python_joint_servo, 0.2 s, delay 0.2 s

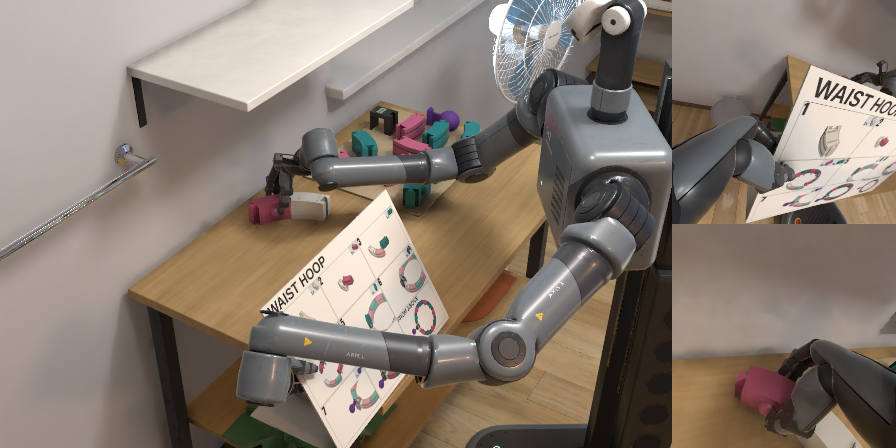R joints 25 31 -17 83 1 -81 95, 671 -378 44, 30 13 -95, 34 -94 -3, 52, tips 17 11 123, 27 80 125, 6 80 124, -16 80 121. L joints 45 48 -15 60 97 -104 13, 581 301 148, -67 -55 -50, -74 44 51, 0, tips 17 -39 124, 24 -52 125, 6 -53 124, -13 -53 121. Torso joints 614. Camera 511 1409 1205, 1 -82 -57, -100 0 -2
right.servo_j([0.431, 0.537, -0.292, 1.455, 0.013, -1.413, 1.661])
right.gripper.move(0.052)
right.move_thumb(0.017, 0.011, 0.123)
right.move_index(0.027, 0.080, 0.125)
right.move_middle(0.006, 0.080, 0.124)
right.move_ring(-0.016, 0.080, 0.121)
left.servo_j([0.788, 0.833, -0.259, 1.052, 1.691, -1.811, 0.228])
left.gripper.move(0.000)
left.move_thumb(0.017, -0.039, 0.124)
left.move_index(0.024, -0.052, 0.125)
left.move_middle(0.006, -0.053, 0.124)
left.move_ring(-0.013, -0.053, 0.121)
torso.move(0.614)

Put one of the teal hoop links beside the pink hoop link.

right.servo_j([0.457, 0.552, -0.232, 1.561, 0.024, -1.548, 1.635])
right.gripper.move(0.050)
right.move_thumb(0.017, 0.014, 0.123)
right.move_index(0.027, 0.081, 0.125)
left.servo_j([0.788, 0.834, -0.260, 1.054, 1.690, -1.812, 0.232])
left.move_thumb(0.024, -0.073, 0.107)
left.move_index(0.022, -0.032, 0.116)
left.move_middle(0.006, -0.047, 0.121)
left.move_ring(-0.013, -0.047, 0.118)
